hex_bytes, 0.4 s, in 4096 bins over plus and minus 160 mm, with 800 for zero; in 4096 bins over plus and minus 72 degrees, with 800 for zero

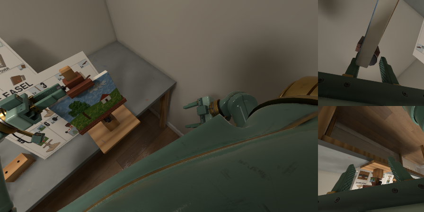R 126 504 236, -65 75 14, 4 21 -98, 75. L -305 307 230, 70 -1 71, -67 32 67, 40. Base. Head -30 60. Camera 1418, 0 87 50, 100 0 0

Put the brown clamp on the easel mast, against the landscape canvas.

8008008008008008005197917D55F8800800800924800800800800800
